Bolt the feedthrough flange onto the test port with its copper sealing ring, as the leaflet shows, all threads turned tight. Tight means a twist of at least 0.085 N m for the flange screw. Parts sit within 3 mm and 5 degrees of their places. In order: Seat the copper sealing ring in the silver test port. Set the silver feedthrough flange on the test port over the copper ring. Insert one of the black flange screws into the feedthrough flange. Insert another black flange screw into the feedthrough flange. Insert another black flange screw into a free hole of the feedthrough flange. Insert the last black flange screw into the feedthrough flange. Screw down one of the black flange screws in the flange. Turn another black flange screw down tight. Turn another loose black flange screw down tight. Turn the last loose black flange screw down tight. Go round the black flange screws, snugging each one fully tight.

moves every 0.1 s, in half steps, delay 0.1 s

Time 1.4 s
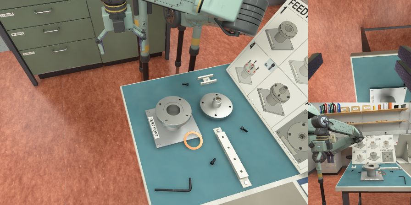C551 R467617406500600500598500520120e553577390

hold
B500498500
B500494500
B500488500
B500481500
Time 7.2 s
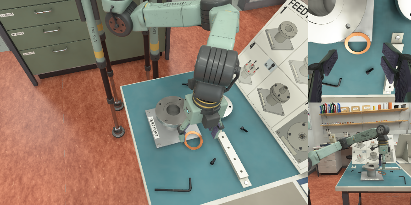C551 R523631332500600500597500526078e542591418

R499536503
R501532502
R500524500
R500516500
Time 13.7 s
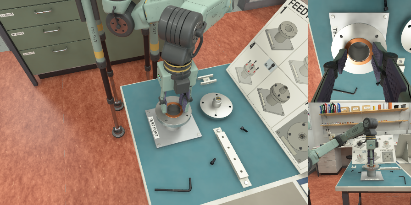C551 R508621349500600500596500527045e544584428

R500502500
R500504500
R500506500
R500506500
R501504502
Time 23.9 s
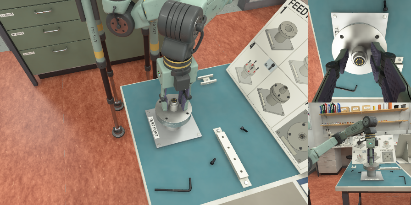C551 R507618349500600500596500527040e542579430

hold
hold
hold
R498480501
R498456501500500500478
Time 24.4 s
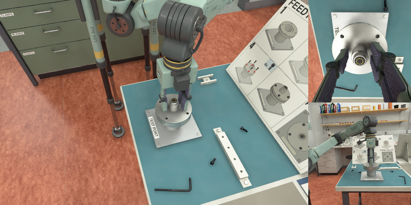C551 R507618349500600500596500528040e542579430

R500436500
R502424499
R511422499500494500500
R529430499502484499500
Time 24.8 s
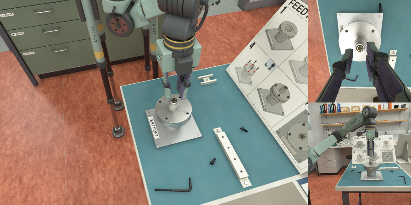C551 R507603349500600500596500528020e539574428

R563460496502476499500
R595490494500468500500e501494515
R612512492500466500500e509504518
R610524493499468498500
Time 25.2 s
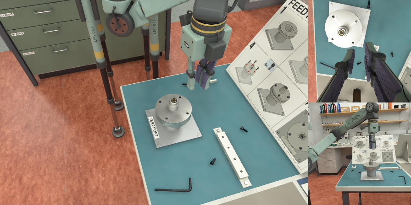C551 R523596348500600500588500547018e537570429

R606540493499468498500
R599554494499470498500
R591568496499474498500
R578580496499476498500
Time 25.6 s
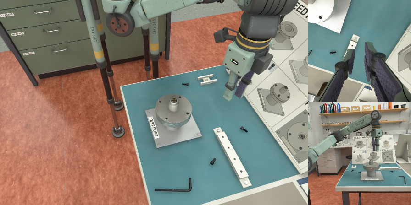C551 R546605346500600500575500566018e540575431

R560592495499478498500
R545602496500482500500
R526592499500488500500
R513576500499492498500
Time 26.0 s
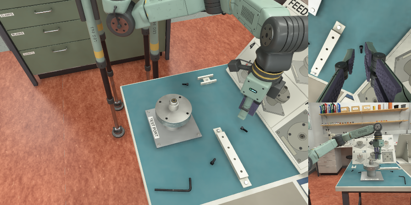C551 R558626346499600501565500576018e545584432

R504550500
R500526500
hold
R500502500
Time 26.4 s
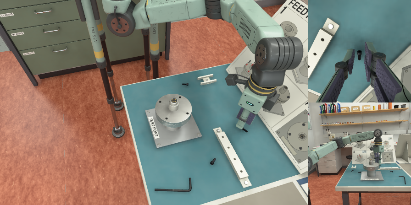C551 R559635346500600500563500578018e547590434

R500500500
hold
R500502500
R500510500
R498518501500502500500
R498520501
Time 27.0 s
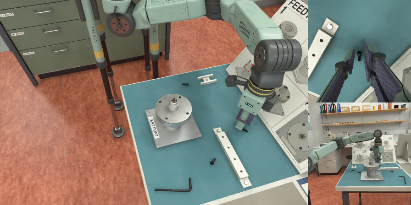C551 R559637346500600500563500577018e548590434

R500518500
R502514499
R500510500
hold
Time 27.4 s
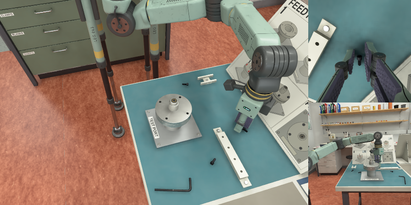C551 R559640346500600500564500577018e548592434

R500502500
R500502500500500500482
hold
hold
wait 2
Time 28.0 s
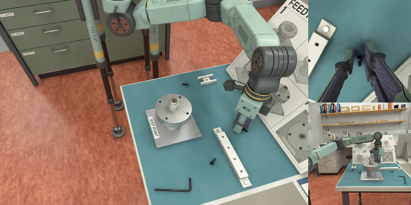C551 R558640346500600500564500577017e548593434

hold
hold
hold
hold
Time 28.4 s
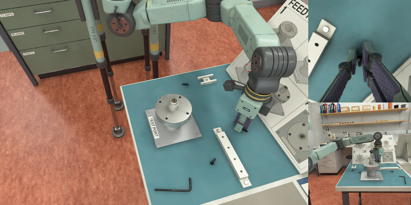C551 R558641346500600500564500577009e548593434

hold
R500482500
R497460499501498506500
R479432497502490523500
R457414494507482541500
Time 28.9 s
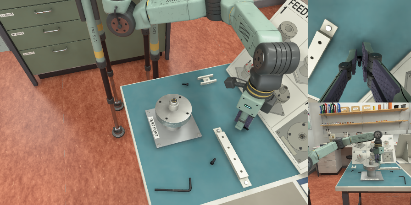C551 R558636346498600500563501577009e548591434

R436418491510478553500
R422436491513478558500e485502456
R412452489515478559500e488502466
R410462488519478557500e493510472
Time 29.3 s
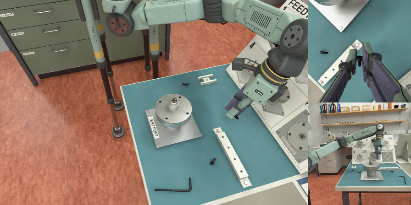C551 R545620344463593504548516587009e545589425

R410470488521480557500e500528478
R412478487522482558500e506546486
R412482489523484558500e511554490
R412484489526486558500e511562499
